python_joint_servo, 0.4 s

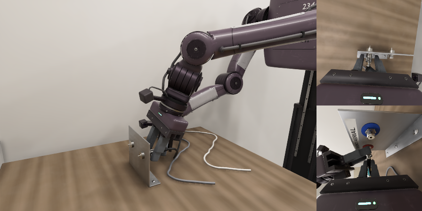R joints 27 -7 9 47 -60 -7 65, 641 41 876, 51 85 -11, 1 -14 -99, 10. L joints 79 12 -94 52 -57 -10 134, 678 50 879, 34 -15 -93, 9 -98 19, 32. Torso joints 762. Camera 861 511 1133, -38 -89 -25, -92 39 2
right.servo_j([0.468, -0.115, 0.154, 0.817, -1.047, -0.120, 1.134])
right.gripper.move(0.010)
left.servo_j([1.379, 0.217, -1.643, 0.914, -0.993, -0.178, 2.337])
left.gripper.move(0.032)
torso.move(0.762)

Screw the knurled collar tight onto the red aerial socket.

right.servo_j([0.471, -0.114, 0.154, 0.816, -1.047, -0.121, 1.136])
right.gripper.move(0.029)
left.servo_j([1.440, 0.286, -1.646, 1.047, -1.045, -0.176, 2.409])
